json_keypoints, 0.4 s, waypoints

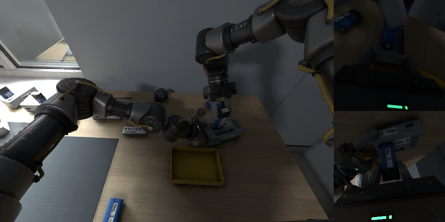R 464 -228 128, -59 -16 -79, 26 -97 0, 44. L 445 -207 32, 22 -82 -53, -97 -25 0, 75. Base. Head -2 48. Camera 129 -3 534, 67 -2 -74, -4 -100 0
{"right": {"points": [534.9, -208.9, 223.1, 455.9, -196.9, 128.0, 472.5, -258.9, 128.0]}, "left": {"points": [418.9, -108.2, 94.9, 398.9, -218.8, 31.6, 490.7, -194.9, 31.8]}, "base": [0.0, 0.0, 0.000], "head": [-0.036, 0.839]}

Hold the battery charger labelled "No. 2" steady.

{"right": {"points": [533.9, -207.8, 218.1, 456.6, -200.8, 122.5, 470.7, -253.3, 122.8]}, "left": {"points": [418.4, -109.1, 95.9, 403.7, -217.9, 31.5, 485.8, -196.2, 32.1]}, "base": [0.0, 0.0, -0.001], "head": [-0.033, 0.836]}
